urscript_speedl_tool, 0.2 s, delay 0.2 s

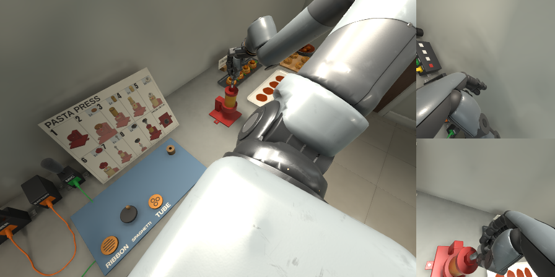R 103 423 616, -2 100 0, -32 0 95, 19, tips 16 28 123, 25 62 124, 6 65 124, -14 42 56. L -509 187 -68, 7 -4 100, 93 -36 -8, 96, tips 17 13 122, 29 -106 124, 6 -107 125, -18 -107 121. Base. Head -56 55. Camera 682, 0 82 57, 100 0 0

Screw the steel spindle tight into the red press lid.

speedl(in_tool([-0.001, 0.002, 0.006, -0.01, 0.02, 1.94]), a=5) # right
rq_move(244) # right
set_thumb([0.000, 0.000, 0.000]) # right
set_index([0.000, 0.000, 0.000]) # right
set_middle([0.000, 0.000, 0.000]) # right
set_ring([0.000, 0.000, 0.000]) # right
speedl(in_tool([0.000, 0.000, 0.000, 0.00, 0.00, 0.00]), a=5) # left
rq_move(0) # left
set_thumb([0.000, 0.000, 0.000]) # left
set_index([0.000, 0.000, 0.000]) # left
set_middle([0.000, 0.000, 0.000]) # left
set_ring([0.000, 0.000, 0.000]) # left
set_base([0.000, 0.000, 0.00])
set_head([0.00, 0.00])
